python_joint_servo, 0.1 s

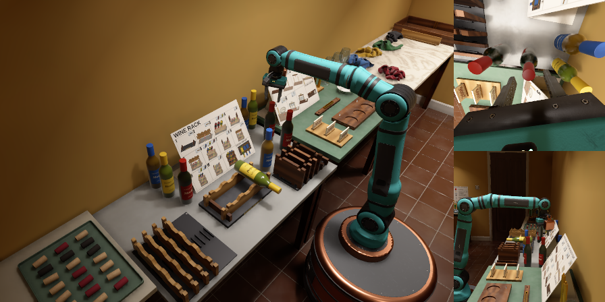R joints -6 6 86 0 87 71, 715 73 259, 0 0 -100, 90 43 0, 56. Base. Camera -187 1205 1085, 57 -52 -64, -67 -75 1
arm.servo_j([-0.111, 0.099, 1.509, 0.000, 1.525, 1.242])
arm.gripper.move(0.056)
base.move(0.000, 0.000, 0.000)

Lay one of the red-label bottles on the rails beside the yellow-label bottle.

arm.servo_j([-0.109, 0.098, 1.575, 0.000, 1.461, 1.240])
